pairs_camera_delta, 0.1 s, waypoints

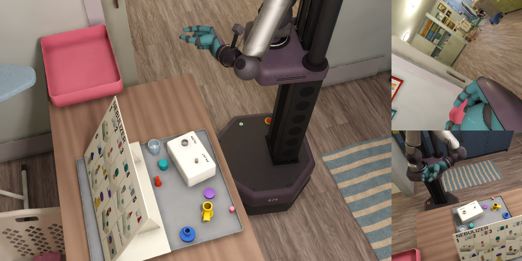R -31 -299 1345, -98 -17 15, 22 -65 73, 15, tips 15 26 124, 15 68 125, 6 43 75, -10 40 66, -22 39 59. Base. Camera 1345, -1 -59 -81

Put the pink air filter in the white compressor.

position x=+0 y=+6 z=+4 rotation rx=-0.1 ry=+0.0 rz=+0.0 grip=-1 thumb thumb_x=+0 thumb_y=+0 thumb_z=+1 index index_x=+0 index_y=+0 index_z=+0 middle middle_x=+0 middle_y=+0 middle_z=+0 ring ring_x=+0 ring_y=+0 ring_z=+0 little little_x=+0 little_y=-1 little_z=+0 | base forward=+1 left=+0 turn_left=+0.0
